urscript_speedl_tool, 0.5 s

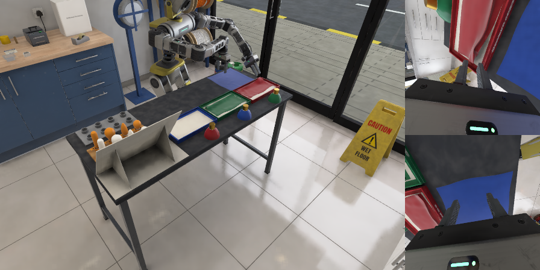R 140 855 1763, 0 100 0, -67 0 74, 63. L 408 897 1791, 48 69 -54, -47 72 51, 21. Base. Camera 967, 0 64 77, 100 0 0

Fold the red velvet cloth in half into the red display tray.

speedl(in_tool([0.000, 0.000, 0.000, 0.00, 0.00, 0.00]), a=5) # right
rq_move(110) # right
speedl(in_tool([0.002, 0.001, 0.017, 0.00, 0.00, 0.00]), a=5) # left
rq_move(206) # left
set_base([0.000, 0.000, 0.000])
